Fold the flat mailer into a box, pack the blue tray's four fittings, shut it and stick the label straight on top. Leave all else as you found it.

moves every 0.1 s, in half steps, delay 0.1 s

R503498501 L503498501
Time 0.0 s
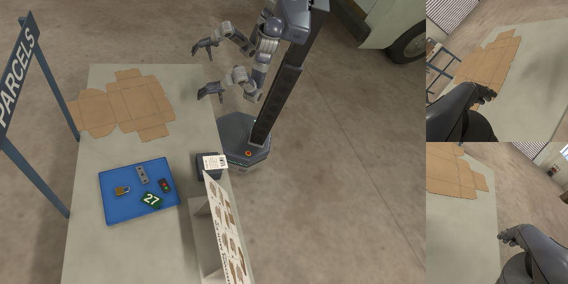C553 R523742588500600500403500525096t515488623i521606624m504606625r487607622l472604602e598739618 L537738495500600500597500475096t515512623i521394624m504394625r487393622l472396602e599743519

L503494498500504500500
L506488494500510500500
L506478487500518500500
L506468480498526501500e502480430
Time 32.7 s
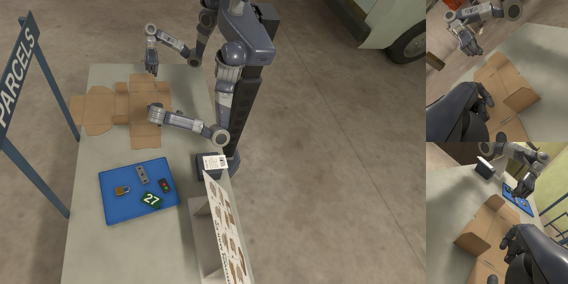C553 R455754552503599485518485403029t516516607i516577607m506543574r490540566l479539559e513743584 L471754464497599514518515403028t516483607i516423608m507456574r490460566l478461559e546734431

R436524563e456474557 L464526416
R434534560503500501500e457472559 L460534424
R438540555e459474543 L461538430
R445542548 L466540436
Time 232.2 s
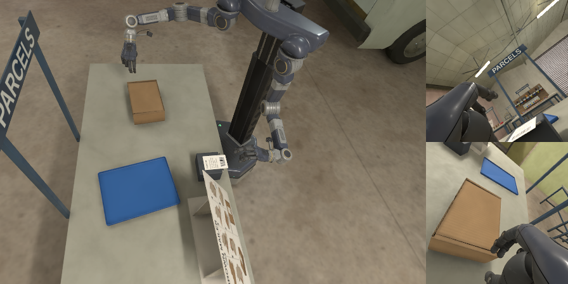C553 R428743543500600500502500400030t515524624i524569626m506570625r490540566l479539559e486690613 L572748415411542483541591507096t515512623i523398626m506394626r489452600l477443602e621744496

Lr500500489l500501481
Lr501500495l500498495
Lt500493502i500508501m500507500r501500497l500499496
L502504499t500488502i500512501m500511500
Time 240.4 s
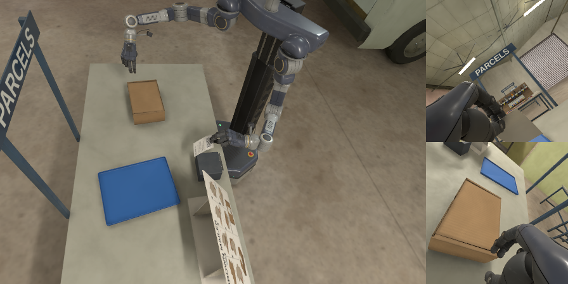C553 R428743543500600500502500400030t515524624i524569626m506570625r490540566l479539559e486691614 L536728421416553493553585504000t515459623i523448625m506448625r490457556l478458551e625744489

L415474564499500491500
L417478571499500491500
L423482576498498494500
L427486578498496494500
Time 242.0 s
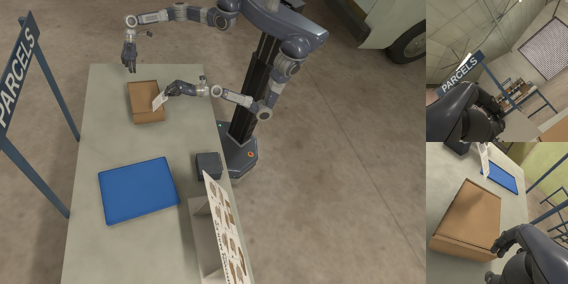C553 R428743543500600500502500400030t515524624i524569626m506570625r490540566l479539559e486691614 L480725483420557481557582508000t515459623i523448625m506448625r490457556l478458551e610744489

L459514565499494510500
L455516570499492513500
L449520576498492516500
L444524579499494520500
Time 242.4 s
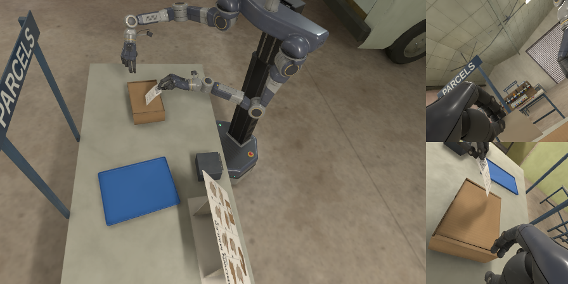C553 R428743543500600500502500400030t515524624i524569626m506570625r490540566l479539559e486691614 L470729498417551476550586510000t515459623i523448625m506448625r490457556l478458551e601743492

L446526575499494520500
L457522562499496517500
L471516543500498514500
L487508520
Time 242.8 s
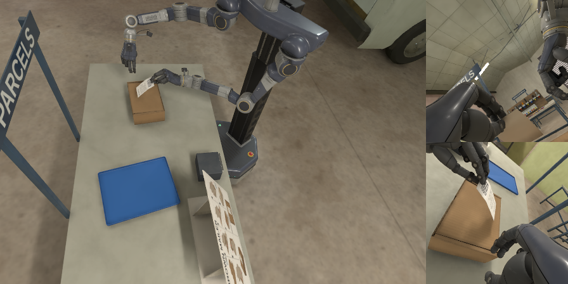C553 R428743543500600500502500400030t515524624i524569626m506570625r490540566l479539559e486690614 L458734513412539472537592511000t515459623i523448625m506448625r490457556l478458551e586737494

hold
hold
Lt503490496i499506498
hold
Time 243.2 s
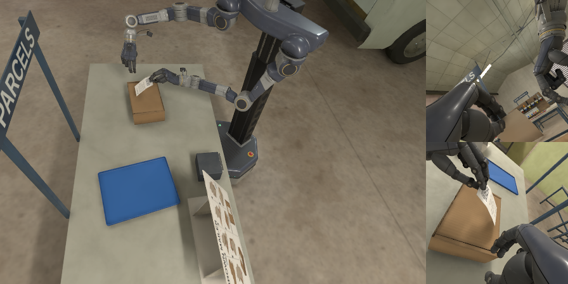C553 R428743543500600500502500400030t515524624i524569626m506570625r490540566l479539559e486690614 L457735514411537472536593511000t515459623i523448625m506448625r490457556l478458551e582736495

R505498492 L502504499
R507498478 L503508501
R514496460 L503512501498500501500
R519494445500498500500 L501512502
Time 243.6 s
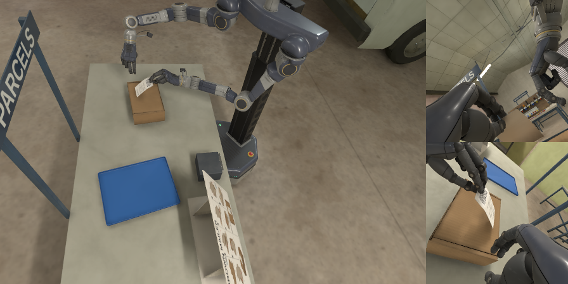C553 R429743540500600500502500400030t515524624i524569626m506570625r490540566l479539559e486691613 L457736514411537472536593511000t516459623i524448626m506449625r490457556l478458551e582736495

R523494433e481494471 L499514498
R525494424 L496518498
R525496422501498502500 L499520498
R525502424 L500518500
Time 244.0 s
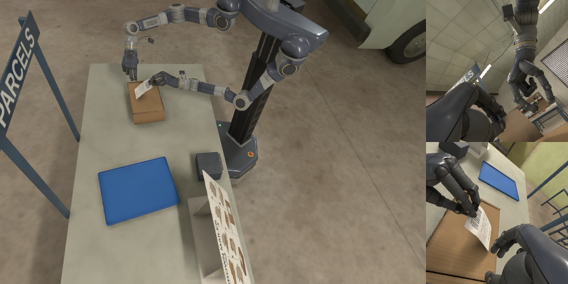C553 R433742525501600500503500400030t515524624i524569626m506570625r490540566l479539559e483690607 L456740514411537472535593510000t516459623i524448626m506449625r490457556l478458551e581735495

R523510433498498501500 L506520501
R520518442e489508464 L511522502
R516524459e491506472 L515526505
R513530475 L518528505
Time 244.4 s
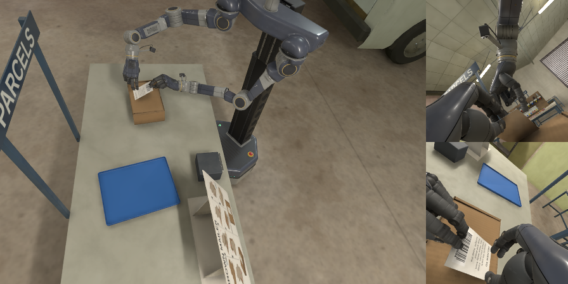C553 R437745511500600500505500400030t515524624i524569626m506570625r490540566l479539559e479691599 L457745514411537472535593510000t516459623i524448626m506449625r490457556l478458551e580734495

R507532488 L517528504
R505530497 L514524503
R504524499 L509520503
R503518501 L508518502
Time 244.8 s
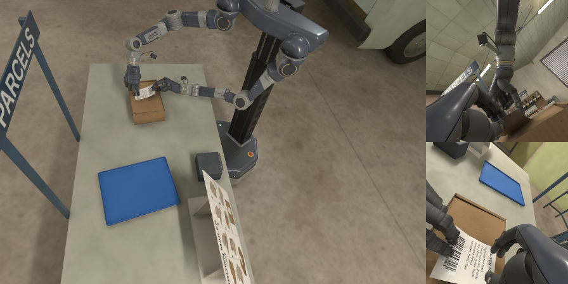C553 R438752508500600500504500400030t515524624i524569626m506570625r490540566l479539559e479694596 L460751515411537472535593510000t516459623i524448626m506449625r490457556l478458551e581735496

R503514501 L506510501
R503512501
R503510501
R504512502
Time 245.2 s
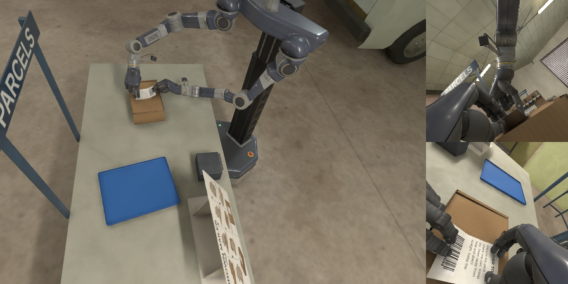C553 R438755508500600499504499400030t515524624i524569625m506570625r490540566l479539559e480696596 L460753515411537472535593510000t516459623i524448626m506449625r490457556l478458551e581735496

R504516502
R504518502
Rt500501501
hold
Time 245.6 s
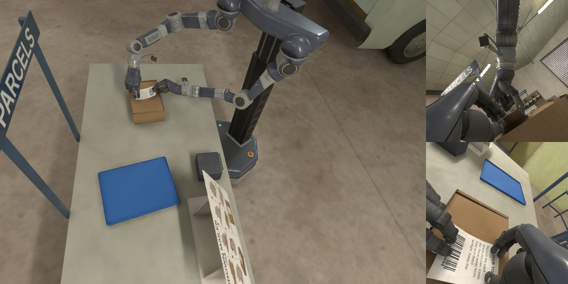C553 R438755508500600499504499400030t515524624i524569625m506569625r490540566l479539559e480697596 L461753515411537472535593510000t516460623i524448626m506449625r490457556l478458551e580734496

hold
hold
Lt502490496m499505497
L499494498503500491500t501495499i499503499m500503499
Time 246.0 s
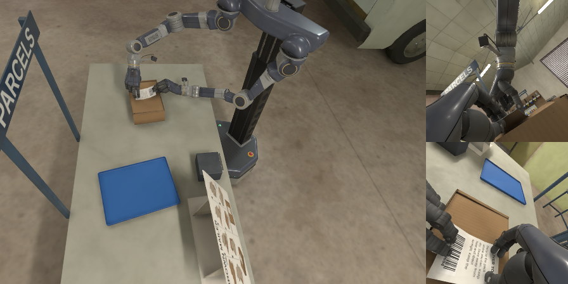C553 R438755508500600500504500400030t515524625i524569626m506570625r490540566l479539559e480697595 L461753515411537472535593510000t516460623i524448626m506449625r490457556l478458551e580734497

L493486497507498481500t500501500i500499500m501500500
L492484495507498478500t500502500i500498500m500498500
L492484495507500478500t500503500i500497500m500497500
L491484494506500477500t500504500i500496500m499496500
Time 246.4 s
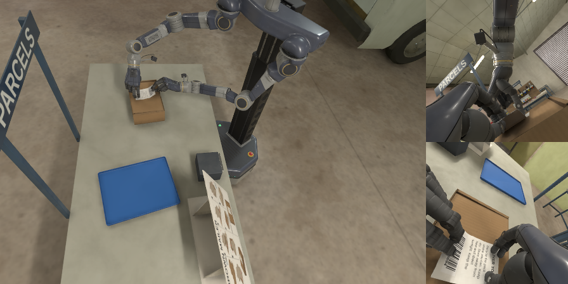C553 R438755508499600500504500400030t515524625i524569626m506570625r490540566l479539559e480697595 L459751515417549473547587514000t516461623i524447626m506447625r490457556l478458551e582736496

L491484497507500478500t500507500i500492500m500492500r500502502l500501502
L494490499504502488500t499509501m500493500r500501504l500501503
Lt499509501r500502507l501502506
Rm499499501 L504500499t499507501l500501504
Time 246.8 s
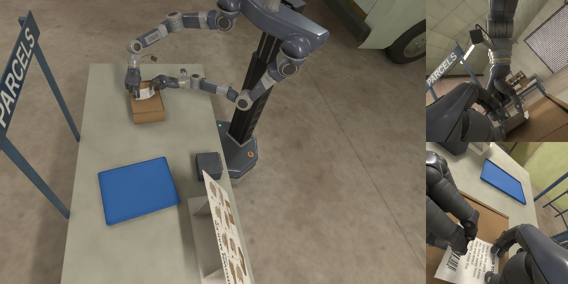C553 R438755508499600500504500400030t515524625i524569626m506570625r490540566l479539559e480697595 L458749515423560476557580517014t515469624i524440625m506440625r490458558l478459553e583736497

Lr500500504
L504498499r500500502l500500502
L504498499t499500500r500500502
Rt500501499 L504498499
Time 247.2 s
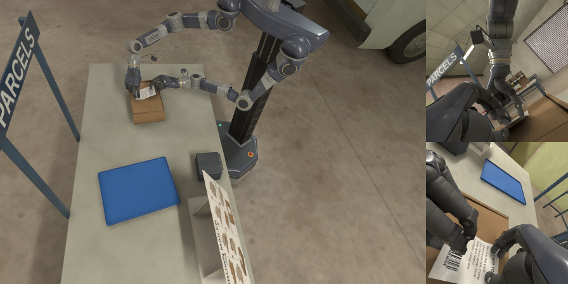C553 R438755508499600499504499400030t515524625i524569626m506569625r490540566l479539559e480697595 L459749515423560476557580517020t516474625i524439626m506439625r490459563l478460557e584737497

L507498500t498498500r500500502l501500502
L508498502r500501501
R502518503502500499500m500501501 L509496503t498498499r500501501
Rt500502500 L509496503502500499500
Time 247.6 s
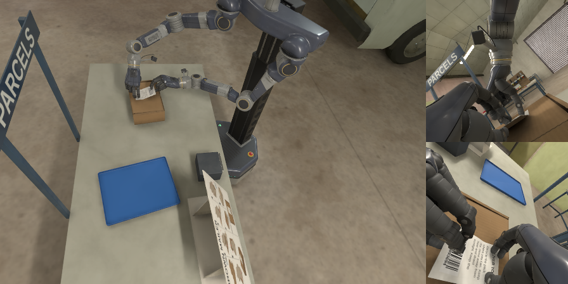C553 R438755508500600499505499400031t515523624i524569625m506568625r490540566l479539559e480697595 L459749515423560476557580517018t515472625i524439626m506439625r490459565l479460559e585737497

L509496503t499498499l500501501
L506500501t500497500
Rt500503501m501502501 Lt501497500
L500500500
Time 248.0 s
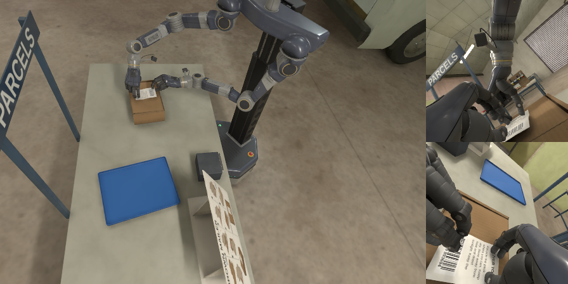C553 R438755508500600499504499400030t515523624i524569625m506569625r490540566l479539559e480697595 L461749515424560476557580518016t514470624i524439626m506439625r490460566l479461560e586737497

hold
Rt499502500
hold
L501500497
hold
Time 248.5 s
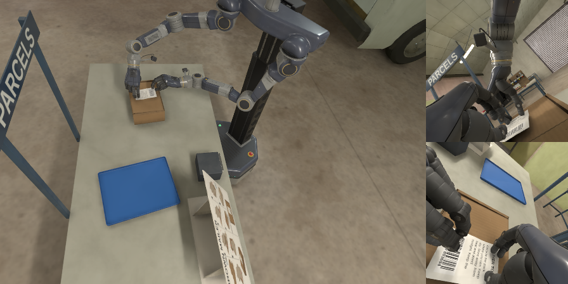C553 R438755508500600500504500400030t516525625i524569626m507569625r490540566l479539559e480697595 L461749515424560476558580518014t515468624i524439626m506439625r490460566l479461560e586737497

L499500498
hold
Rt498502499i500500499
hold
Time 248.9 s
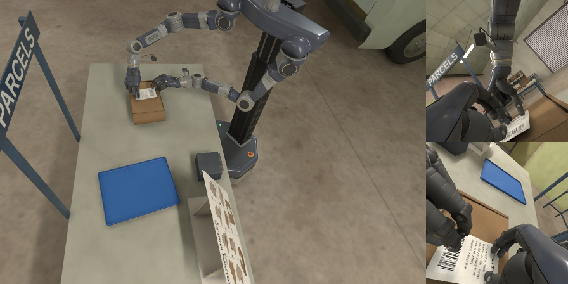C553 R438755508500600500504500400030t516525625i524569626m507569625r490540566l479539559e480697595 L461749515424560476557580518014t515468624i524439626m506439625r490460566l479461560e586737497

L504500499
Rm499501501 L511500502
Rt499504499m500499500r500500499 L518502505
Rt500508499i500498500m500497500r500500498l500500499 L522502507
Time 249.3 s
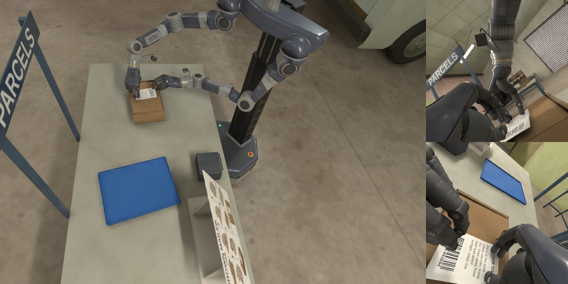C553 R438755508500600500504500400030t515524624i524569625m506569625r490540566l479539559e480697595 L462749516424560476558580518014t515468624i524439626m506439625r490460566l479461560e587738497

Rt501513498i499496500m500495499r500500497l500500497 L529504508
Rt501516496i499494499m500493498r500500497 L535502510501500497500
Rt501514497r500500497 L539506513501498494500
Rt500504499i500499500m500498500r500500497l501501498 L541510512501498494500
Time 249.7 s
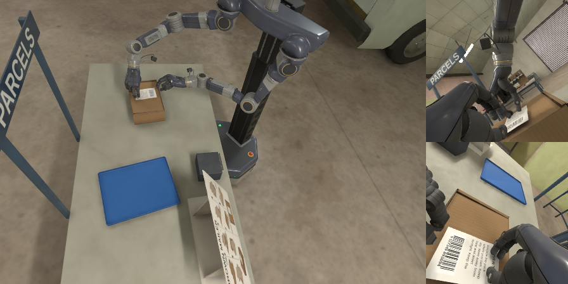C553 R438756508500600499504499400015t516535622i523565624m506565624r490540563l479539557e480697595 L469749518425561476559579518014t515468624i524439626m506439625r490460566l479461560e592740497

Rt499487503i501505502m500505502r500500502l500500502 L534520512501500494500
Ri501507503m500507503r500501503 L522534507501500494500
Rt499487503i501508503m500508503l500500503 L510546505502500496500
Rt499488502i501508502m500507502r500500502l500500502 L507550503504500495500
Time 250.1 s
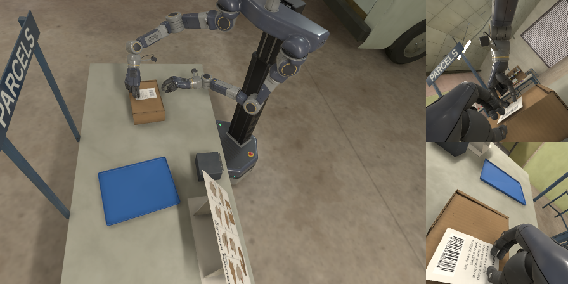C553 R438755508500600499504499400020t516531623i523566625m506566624r490540564l479539558e480697595 L475755520427565477562576519014t515468624i524439626m506439625r490460566l479461560e596741497

R504514502t499489502m500507502 L500544500
R503512501t499489502i501508502m500506502 L492532495501500497500
R503508501t498490502 L487520494
R507508503i501507501 L487512494
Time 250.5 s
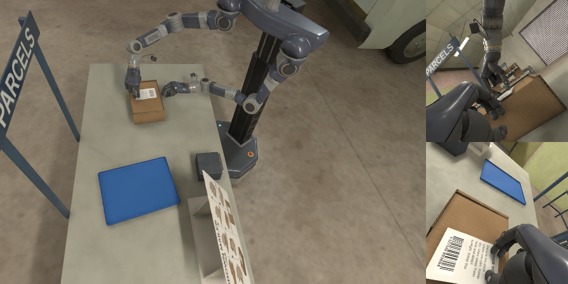C553 R438755508500600499504499400029t516525624i523568626m506570625r490540566l479539559e480697595 L474764520429567477564575520014t515468624i524439626m506439625r490460566l479461560e596741497

R512508504 L491506497
R523508506i501505500e504500514
R533510510i501502500e507500522
R538510514t502499500i501500500m501501501 Lm500498501
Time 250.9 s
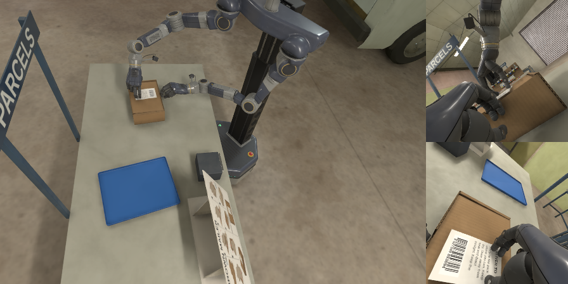C553 R440755509499600499504499400039t513519625i524575626m506572626r490540566l479539559e480697597 L472765519429566477563575520014t515468624i524439626m506440625r490460566l479461560e594741497

R543510515t503501500i500497500m501500501 Lm500497501
R549510516t505502500i499495499m501499501
R549510516t505502500i499495499m500499501
R546510516t503503499m500499500 Lm501496501
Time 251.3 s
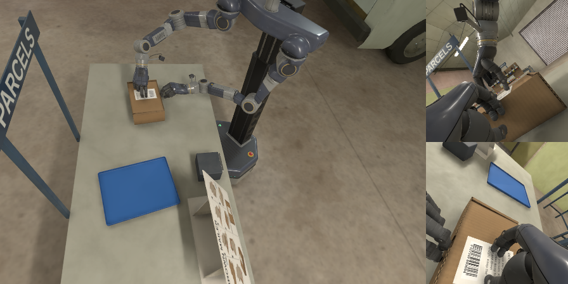C553 R448755512499600499504499400036t514520625i524571626m506571626r490540566l479539559e483697603 L472765519429566477563575520014t515468624i524439626m506440625r490460566l479461560e594741497

R545510514t502503500e514500525
R542510513t502503500
R536508512t502502500m501500501
R534508512 Lm500496502
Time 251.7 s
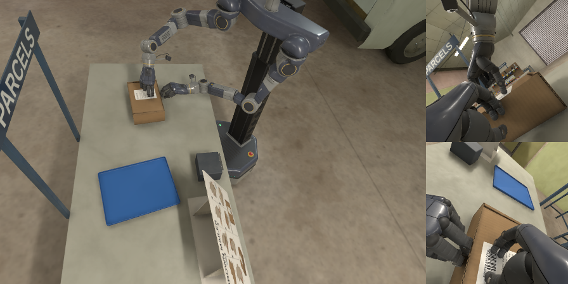C553 R456756514499600499504499400030t515525624i524569625m506570625r490540566l479539559e486697609 L472765519429566477563575520014t515468624i524439626m506440625r490460566l479461560e594741497

R524508508
Lm500495502
Rt500499500m500502501
R507508503
hold
R506504501t500499500m500503501 L502498499
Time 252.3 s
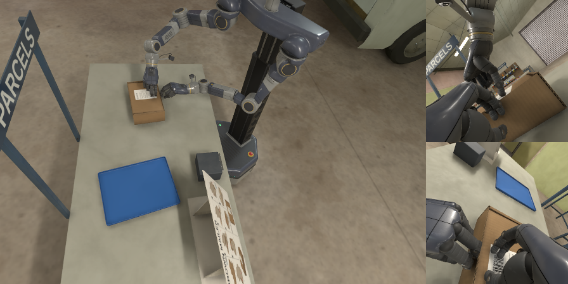C553 R460756515499600499504499400028t516525624i524569625m506568625r490540566l479539559e488698611 L472765519429566477563575520014t515468624i524439626m506439625r490460566l479461560e594741497

R504500502t499498500 L508498497
R502492503m501503502 L516492492
R502482503t499500500 L527484483
R499474513t499492500i500509500m500510500 L536472467t500509500i500491500m500493499
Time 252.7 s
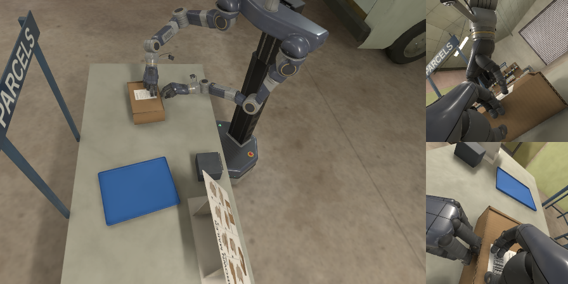C553 R460755516500600500505500400031t515523624i524569625m507571626r490540566l479539559e488698611 L474764518429567477564575520016t515468624i524439626m506435627r490460566l479461560e596741497

R495468532t500486500i500515500m499514499 L541460449t500517501i500483500m500486499
R490464554m499512499e517480537 L539450434t500517500i500483500
R486462574e526478547 L534448423t500511500
R485462586 L527448420
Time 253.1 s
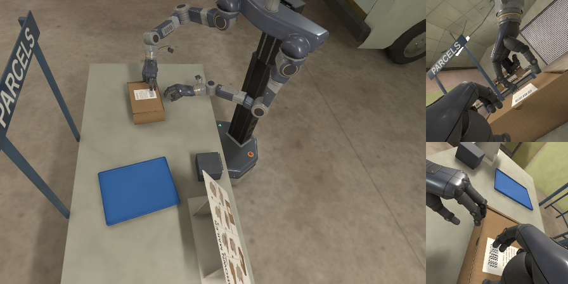C553 R458748524500600500505500400057t515511624i524583625m506584626r490540566l479539559e490695616 L482755506429567478564574520046t515483625i524423626m506422626r490460566l479461560e608744494

R484462589 L522450419
R487466575 L517458427
R491474556 L513468444
R494484535e511490514 L509480466
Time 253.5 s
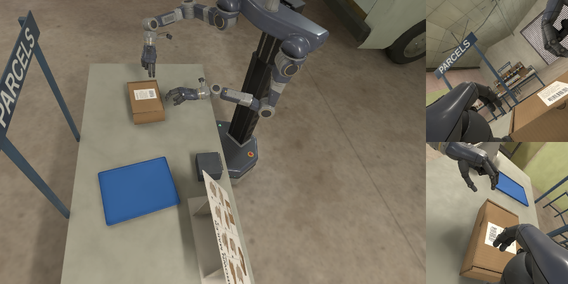C553 R454741542500600499504499400060t515509624i524584625m506585626r490540566l479539559e498692627 L486746490429567478564574520050t515486624i524421626m506421626r490460566l479461560e616744495

R498494516e501488504 L505490485
hold
hold
hold
hold
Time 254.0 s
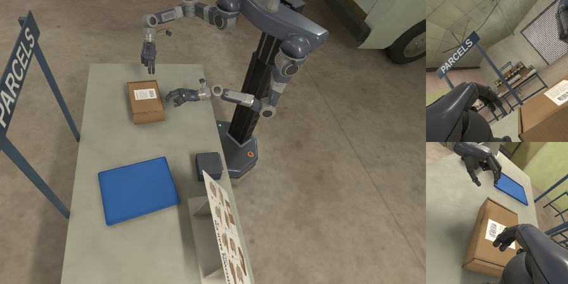C553 R453739545500600500505500400060t515509624i524584625m506585626r490540566l479539559e500690629 L487744487429567478564575520050t515486624i524421626m506421626r490460566l479461560e617744495

hold
R505498497 L504500502
hold
R505498497
hold
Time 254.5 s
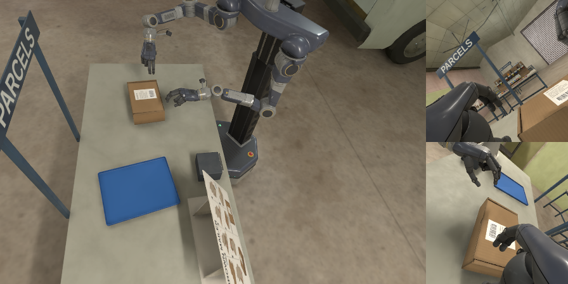C553 R454739545500600500505500400060t515509624i524584625m506585626r490540566l479539559e500690629 L487744487429567478564575520050t515486624i524421626m506421626r490460566l479461560e617744495

hold
hold
hold
hold
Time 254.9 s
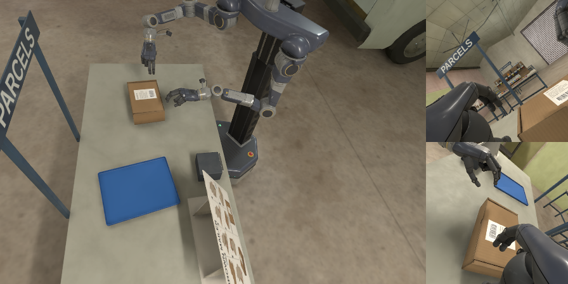C553 R454739544500600500505500400060t515509624i524584625m506585626r490540566l479539559e499690628 L487744487429567478564575520050t515486624i524421626m506421626r490460566l479461560e617744495

hold
hold
hold
hold
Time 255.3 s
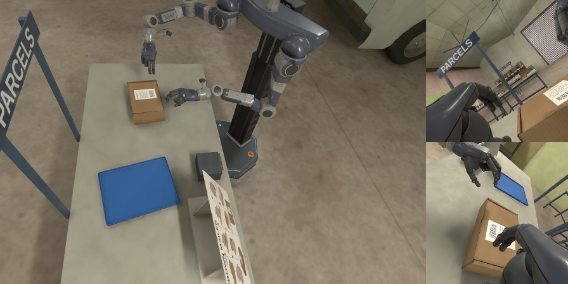C553 R454739544500600500505500400060t515509624i524584625m506585626r490540566l479539559e500690628 L487744487429567478564575520050t515486624i524421626m506421626r490460566l479461560e617744495

done
